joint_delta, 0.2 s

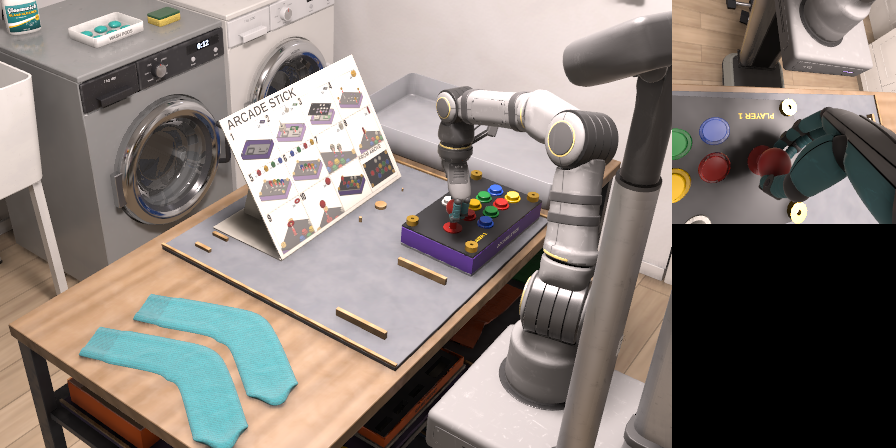R joints 79 20 55 98 -13 80 -152, 374 -217 115, 29 -35 -89, -58 68 -46, 28, tips 12 19 104, 18 59 105, 4 59 105. Torso joints 500. Base. Camera -305 1063 1023, 50 -66 -55, -79 -61 1

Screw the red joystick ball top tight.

R462493443490558465782485t501511498i499495499m500498499 B500500500
